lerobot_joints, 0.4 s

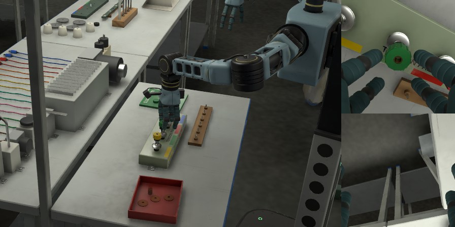R joints 112 55 -94 111 -73 98 147, 426 -204 285, 0 0 -100, 0 100 0, 112, tips 19 -66 131, 19 66 131, -19 66 131, -19 -66 131. L joints 33 92 -46 113 -93 78 -28, 380 430 104, 0 0 -100, 65 -76 0, 32, tips 19 24 131, 19 -25 131, -19 -24 131, -19 24 131. Torso joints 751. Base. Camera -331 1830 981, 40 -79 -47, -88 -48 6
{"right_j1.pos": 111.9, "right_j2.pos": 54.7, "right_j3.pos": -94.3, "right_j4.pos": 111.4, "right_j5.pos": -73.2, "right_j6.pos": 98.0, "right_j7.pos": 147.5, "right_grip.pos": 100, "right_thumb_x.pos": 18.6, "right_thumb_y.pos": -65.8, "right_thumb_z.pos": 131.2, "right_index_x.pos": 18.6, "right_index_y.pos": 65.7, "right_index_z.pos": 131.2, "right_middle_x.pos": -18.6, "right_middle_y.pos": 65.7, "right_middle_z.pos": 131.2, "right_ring_x.pos": -18.6, "right_ring_y.pos": -65.7, "right_ring_z.pos": 131.2, "left_j1.pos": 33.5, "left_j2.pos": 92.4, "left_j3.pos": -46.2, "left_j4.pos": 112.6, "left_j5.pos": -93.1, "left_j6.pos": 77.5, "left_j7.pos": -27.8, "left_grip.pos": 29, "left_thumb_x.pos": 18.5, "left_thumb_y.pos": 24.2, "left_thumb_z.pos": 130.7, "left_index_x.pos": 18.6, "left_index_y.pos": -24.5, "left_index_z.pos": 131.3, "left_middle_x.pos": -18.6, "left_middle_y.pos": -24.1, "left_middle_z.pos": 131.1, "left_ring_x.pos": -18.6, "left_ring_y.pos": 23.8, "left_ring_z.pos": 130.7, "t1.pos": 751.3, "forward.pos": 0.0, "left.pos": 0.0, "turn_left.pos": 0.0}

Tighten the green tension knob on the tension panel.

{"right_j1.pos": 111.9, "right_j2.pos": 54.7, "right_j3.pos": -94.3, "right_j4.pos": 111.4, "right_j5.pos": -73.2, "right_j6.pos": 98.0, "right_j7.pos": 147.5, "right_grip.pos": 100, "right_thumb_x.pos": 18.6, "right_thumb_y.pos": -65.8, "right_thumb_z.pos": 131.2, "right_index_x.pos": 18.6, "right_index_y.pos": 65.7, "right_index_z.pos": 131.2, "right_middle_x.pos": -18.6, "right_middle_y.pos": 65.7, "right_middle_z.pos": 131.2, "right_ring_x.pos": -18.6, "right_ring_y.pos": -65.7, "right_ring_z.pos": 131.2, "left_j1.pos": 34.1, "left_j2.pos": 86.7, "left_j3.pos": -43.8, "left_j4.pos": 109.1, "left_j5.pos": -95.7, "left_j6.pos": 81.8, "left_j7.pos": 37.1, "left_grip.pos": 29, "left_thumb_x.pos": 18.5, "left_thumb_y.pos": 24.7, "left_thumb_z.pos": 130.7, "left_index_x.pos": 18.6, "left_index_y.pos": -25.1, "left_index_z.pos": 131.2, "left_middle_x.pos": -18.6, "left_middle_y.pos": -24.5, "left_middle_z.pos": 131.2, "left_ring_x.pos": -18.6, "left_ring_y.pos": 23.9, "left_ring_z.pos": 130.8, "t1.pos": 751.3, "forward.pos": 0.0, "left.pos": -0.1, "turn_left.pos": 0.0}
